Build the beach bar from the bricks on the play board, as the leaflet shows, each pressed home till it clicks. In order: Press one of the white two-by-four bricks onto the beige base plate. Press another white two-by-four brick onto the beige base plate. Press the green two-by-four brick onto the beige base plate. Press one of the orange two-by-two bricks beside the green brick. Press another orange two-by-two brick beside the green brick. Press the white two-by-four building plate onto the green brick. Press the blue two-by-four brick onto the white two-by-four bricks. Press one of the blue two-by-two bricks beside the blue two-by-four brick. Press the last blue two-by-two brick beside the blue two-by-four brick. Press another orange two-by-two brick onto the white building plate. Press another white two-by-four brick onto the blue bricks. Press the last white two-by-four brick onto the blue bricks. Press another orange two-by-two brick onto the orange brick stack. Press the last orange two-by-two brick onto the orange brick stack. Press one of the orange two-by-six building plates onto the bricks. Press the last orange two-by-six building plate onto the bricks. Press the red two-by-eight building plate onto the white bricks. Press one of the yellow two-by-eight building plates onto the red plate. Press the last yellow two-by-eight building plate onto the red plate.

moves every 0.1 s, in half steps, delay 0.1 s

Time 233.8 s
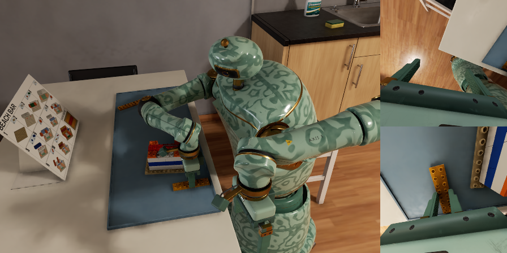C535 R494695446500600500482500598024e457653507 L528653364500600500471500596110e599589381

R467410533500510500500
R445414556501514498500e475450561
R428424572501514498500e474456583
R424440577502514501500e476462593
R429464570502512501500
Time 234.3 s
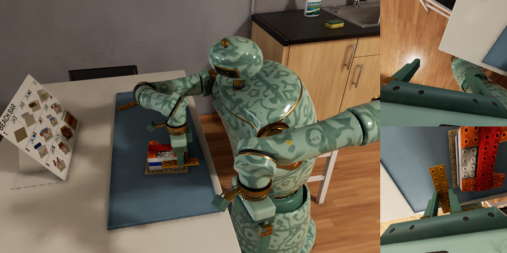C535 R483676456501600499491501600024e452641519 L528653364500600500471500596110e599589381

R441490558502510501500
R466512535
R489524515502504501500
R499520502
hold
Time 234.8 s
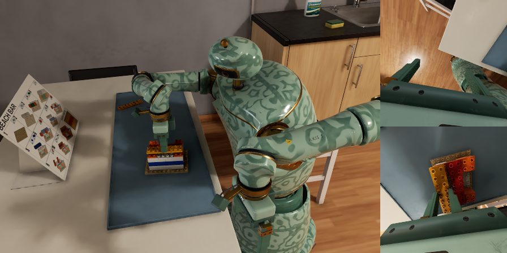C535 R471674468500600500499500600024e449640534 L528653364500600500471500596110e599590381

hold
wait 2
R501502503
R501504507
R500506509
R499508506
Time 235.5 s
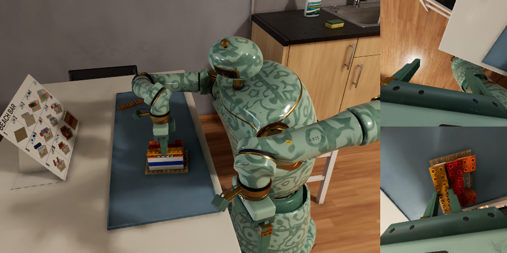C535 R471675469500600500499500600024e449641535 L528653364500600500471500596110e599590381

R501510503
R502510501
R502510501
R502498501
hold
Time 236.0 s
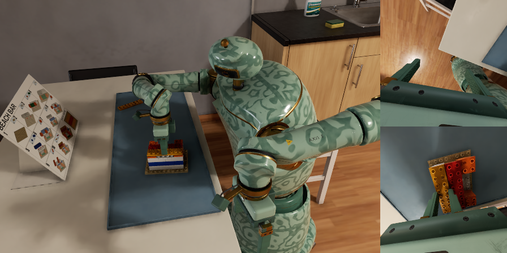C535 R471677470500600500499500600024e449642535 L528653364500600500471500596110e599590381

hold
hold
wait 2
R501500503
R500502504
R500502504
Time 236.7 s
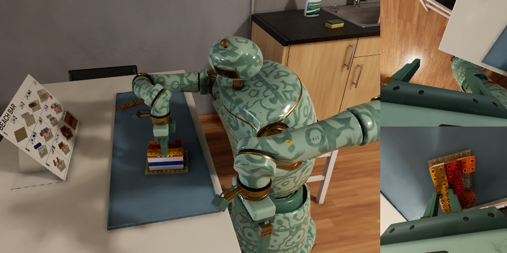C535 R471677470500600500499500600024e449642536 L528653364500600500471500596110e599590381

R502500505
R504500502
R505500498
R499500497
R494500499
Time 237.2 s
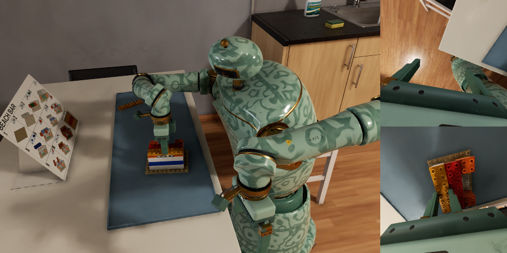C535 R472677470500600500499500600024e449642536 L528653364500600500471500596110e599590381

R496500500
R502502501
hold
hold
hold
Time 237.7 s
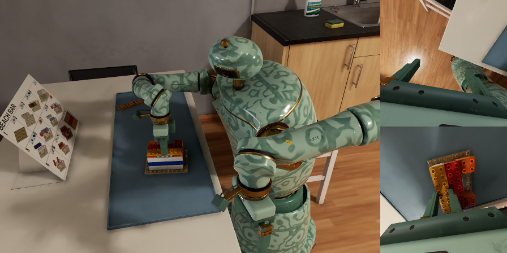C535 R471677470500600500499500600024e449642536 L528653364500600500471500596110e599590381

R502500501500498500510
R502498501
R502498501500500500500
R502496501
R500492500
R497486501
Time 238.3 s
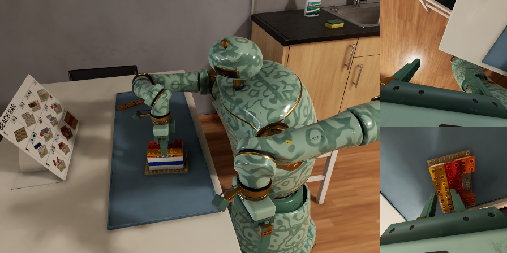C535 R471677470500600500499500600034e449642536 L528653364500600500471500596110e599590381

hold
hold
hold
R502498501500500500465
hold
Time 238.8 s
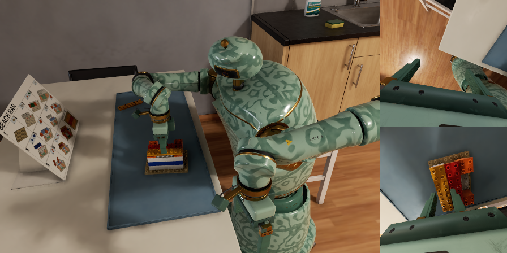C535 R471675470500600500499500600034e449640536 L528653364500600500471500596110e599590381

hold
R500500500
hold
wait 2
R502502501
R502506501
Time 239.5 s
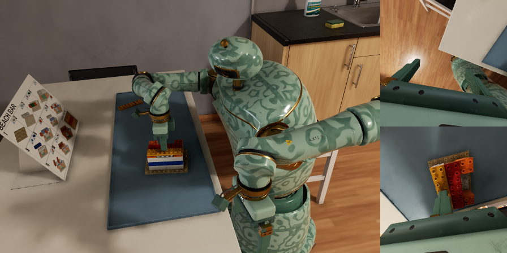C535 R471675470500600500499500600000e449640536 L528653364500600500471500596110e599590381

R502510501
R502512501
R500512500
R500516500
R500520500
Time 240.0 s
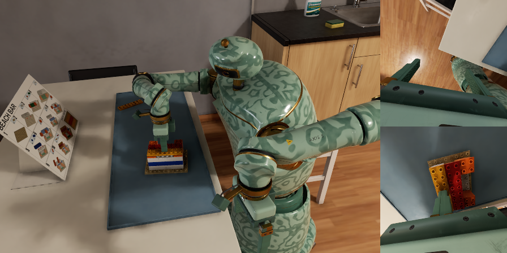C535 R471677470499600500499500600000e449641536 L529653364500600500471500596110e599590381

R500524500
R500524500
R500528500
R500500500
hold
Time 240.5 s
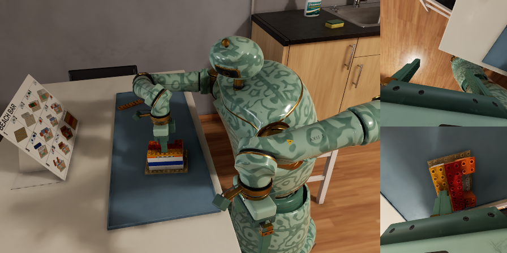C535 R471677470499600500499500600000e449642536 L529653364500600500471500596110e599590381

hold
hold
hold
hold
R502496501
R502492501
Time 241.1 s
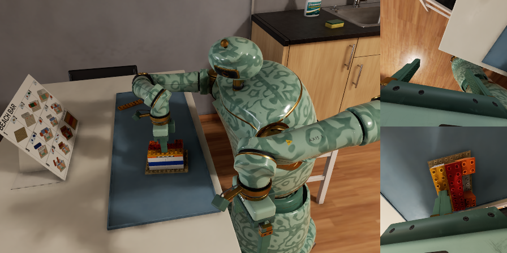C535 R471677470500600500499500600000e449641536 L528653364500600500471500596110e599590381

R500486500
R498482504500500500510
R487482532500496500509
R473484565500492500519
R459490596500490500500
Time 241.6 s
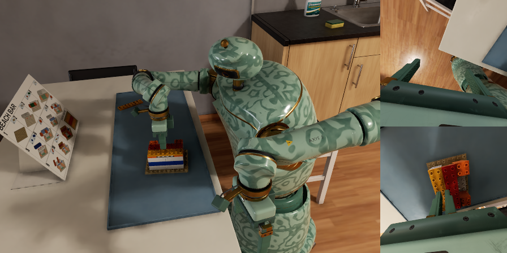C535 R469674474500600500497500600008e449639539 L528653363500600500471500596110e599590381

R452494610500486500511
R447498616500484500500
R448498619500484500511
R448498619502486501500
R448498619502486501511
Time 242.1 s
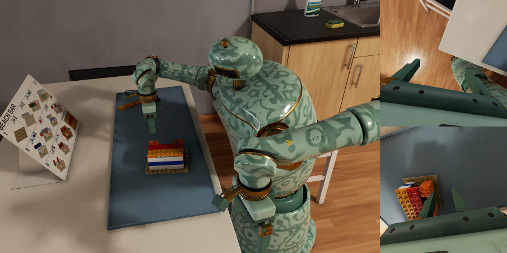C535 R456673503500600499485501599040e456637570 L528653364500600500471500596110e599590381

R446498618502486501500
R448498619500484500506
R448498619500484500500
R445498620502486501500
R445498620502486501500
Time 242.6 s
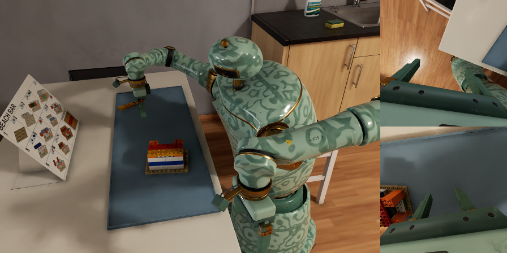C535 R444672531500600499473501596057e473636595 L528653364500600500471500596110e599590381

R445498620502484501500
R446500618502484501500
R445500620502486501500
R447498621502486501500
R447500621502484501500
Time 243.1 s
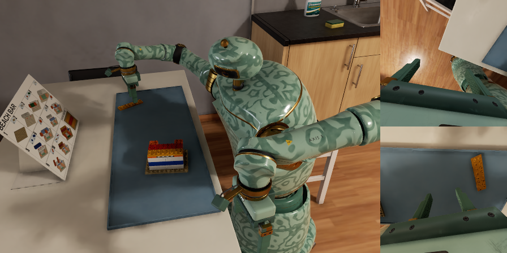C535 R429672564500600499459501591057e485638605 L528653364500600500471500596110e599590381

R448514615502484501500
R452532606502486501500
R466554577501488503500
R480568546503490504500
R490562522504494502500
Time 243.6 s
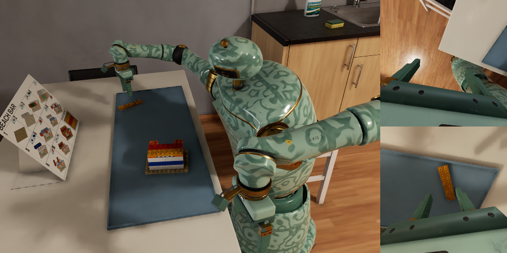C535 R418680589501600499448501585057e487639606 L528653364500600500471500596110e599590381

R497546507502496501500
R500524500
hold
R500500500
hold
hold
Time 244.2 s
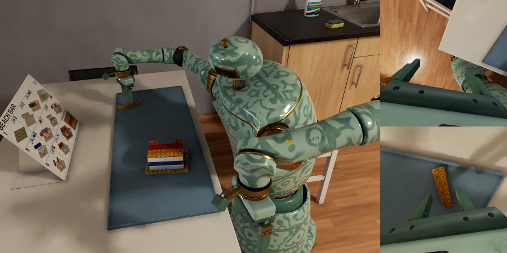C535 R417688591500600500446500584057e488642607 L528653364500600500471500596110e599590381

hold
R507520503500500500495
R511542505
R509546504
R504536502
R502520501
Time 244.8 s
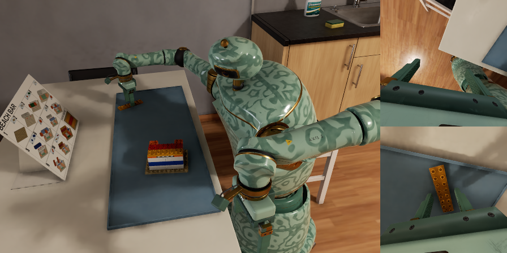C535 R419695592500600500446500584052e489643608 L528653364500600500471500596110e599590381

hold
hold
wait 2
R502494501
R502484501
hold
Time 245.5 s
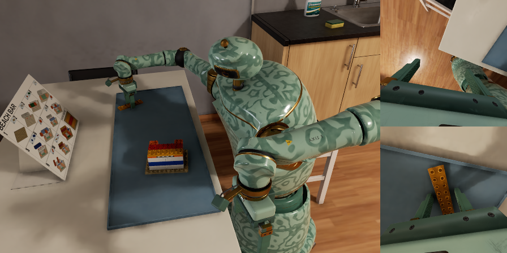C535 R419697592500600500446500584052e489644608 L528653364500600500471500596110e599590381

R501492498
hold
R500498500500500500460
R500498500500500500460
R500498500500500500460
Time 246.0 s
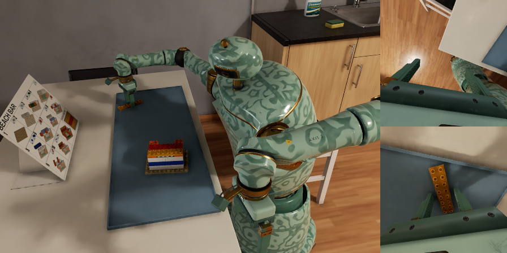C535 R419695592500600500446500584035e489643608 L528653364500600500471500596110e599590381

R502498501500500500476
hold
hold
R500500500
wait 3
R507468490500504500500
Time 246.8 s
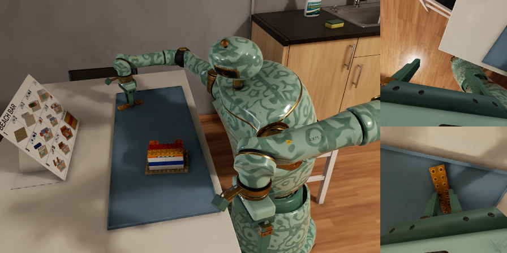C535 R419695592500600500446500584024e489643608 L528653364500600500471500596110e599590381

R515438474500508500500
R531438439500512500500
R548458408500514500500
R557472390500516500500
R560476384499518497500
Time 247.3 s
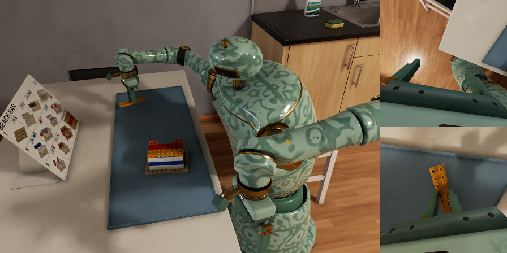C535 R426684577499600500454499589024e490642608 L528653364500600500471500596110e599590381

R561478385499518497500e480486491
R560478383499518497500
R560476384498516499500
R560478384498516499500
R556478383498518499500
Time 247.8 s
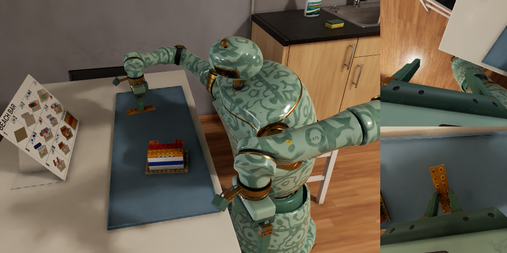C535 R441678547499600500468499595024e484639605 L528653364500600500471500596110e599590381

R552478381499518497500
R551478378499516497500
R551476378498516499500
R552478381498518499500
R554478382498518499500
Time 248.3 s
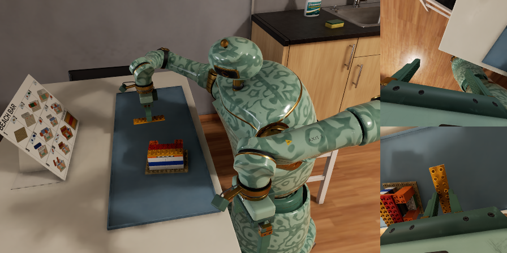C535 R454672516499600500483500599024e467635588 L528653364500600500471500596110e599590381

R561478387498516499500
R565482396498516499500
R561500414498514499500
R551518436499512497500
R530530465499508497500
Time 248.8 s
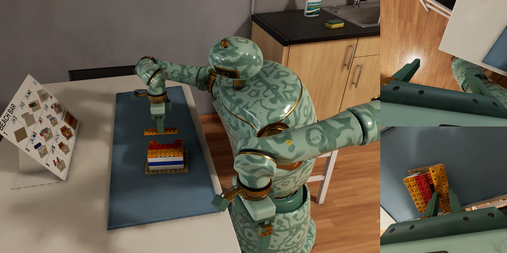C535 R468670491499600500497500600024e453633560 L528653364500600500471500596110e599590381

R512532488
R503520499
hold
hold
hold
R500500500
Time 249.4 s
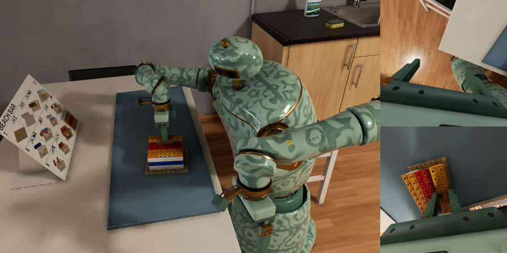C535 R471675488500600500500500600024e451638555 L528653364500600500471500596110e599590381

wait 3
R501500498
R503504495
R503506493
R503508495
R501510498
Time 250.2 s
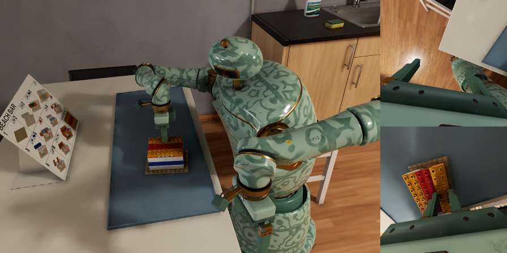C535 R471676487500600500500500600024e451638554 L528653364500600500471500596110e599590381

R500510500
R502498501
hold
hold
R500500500
